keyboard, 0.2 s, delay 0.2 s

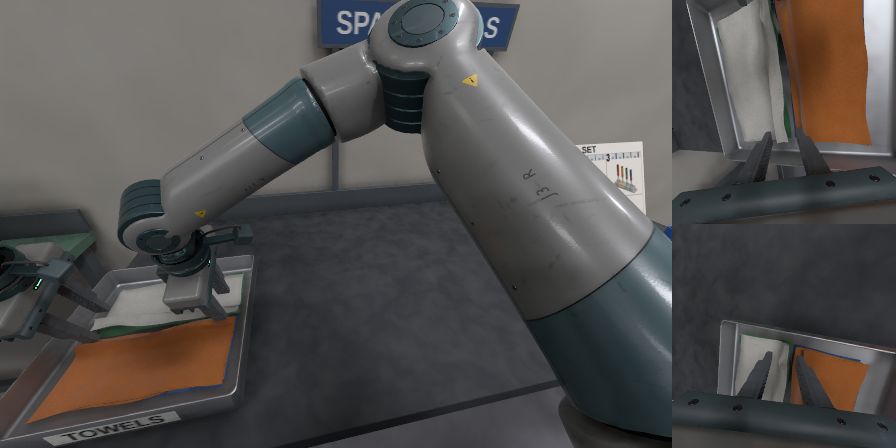R -228 394 341, -7 94 33, 18 33 -93, 43. L -446 397 297, -6 94 33, 18 33 -92, 43. Base. Head -11 32. Camera 450, 0 52 85, 100 0 0

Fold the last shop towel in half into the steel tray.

R> d3 r17 s3 k4 l1 z25 L> d3 r16 s2 k4 l1 z25
